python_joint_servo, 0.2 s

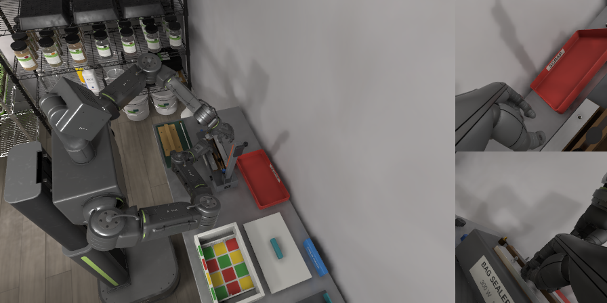R joints 70 3 -108 97 -11 -67 100, 486 179 926, 51 29 -81, 70 41 59, 0, tips 10 44 102, 18 44 106, 4 48 106, -11 40 103, -23 40 92. L joints 102 42 -115 106 58 -53 69, 565 141 987, -1 0 -100, -99 17 1, 12, tips 13 -22 104, 13 -57 105, 6 -36 63, -9 -34 55, -18 -33 50. Torso joints 757. Base. Camera 232 -575 1978, 26 54 -80, 93 -35 7
right.servo_j([1.213, 0.059, -1.883, 1.688, -0.193, -1.166, 1.737])
right.gripper.move(0.000)
right.move_thumb(0.010, 0.044, 0.102)
right.move_index(0.018, 0.044, 0.106)
right.move_middle(0.004, 0.048, 0.106)
right.move_ring(-0.011, 0.040, 0.103)
right.move_little(-0.023, 0.040, 0.092)
left.servo_j([1.774, 0.737, -2.002, 1.844, 1.016, -0.920, 1.198])
left.gripper.move(0.012)
left.move_thumb(0.013, -0.022, 0.104)
left.move_index(0.013, -0.057, 0.105)
left.move_middle(0.006, -0.036, 0.063)
left.move_ring(-0.009, -0.034, 0.055)
left.move_little(-0.018, -0.033, 0.050)
torso.move(0.757)
base.move(0.000, 0.000, 0.000)

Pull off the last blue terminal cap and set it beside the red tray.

right.servo_j([1.204, 0.055, -1.889, 1.663, -0.189, -1.147, 1.742])
right.move_thumb(0.014, 0.044, 0.102)
right.move_index(0.017, 0.038, 0.104)
right.move_middle(0.004, 0.043, 0.105)
right.move_ring(-0.010, 0.038, 0.102)
left.servo_j([1.749, 0.597, -1.960, 1.896, 0.958, -1.032, 1.380])
left.move_index(0.013, -0.056, 0.105)
left.move_middle(0.005, -0.036, 0.062)
left.move_little(-0.018, -0.033, 0.049)
torso.move(0.756)
